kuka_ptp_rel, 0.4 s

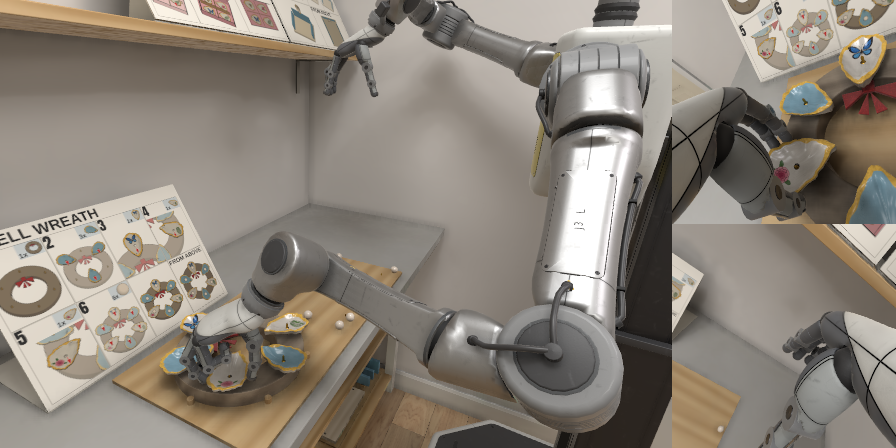R joints 103 42 -64 101 -106 95 -101, 563 16 1311, 0 0 -100, 100 0 0, 104, tips 9 -10 133, 25 112 135, 7 113 135, -11 113 131. L joints -8 49 -8 111 16 -68 56, 493 543 886, 0 0 -100, -84 -53 0, 58, tips 12 -12 134, 26 -86 136, 7 -87 135, -11 -46 61. Torso joints 845. Base. Camera 101 905 1336, 45 -82 -35, -87 -49 3

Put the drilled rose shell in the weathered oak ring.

L: PTP_REL {A1 -0.01, A2 -0.53, A3 -0.34, A4 -0.89, A5 -0.58, A6 0.83, A7 -0.09}
L: GRIP(43.0)
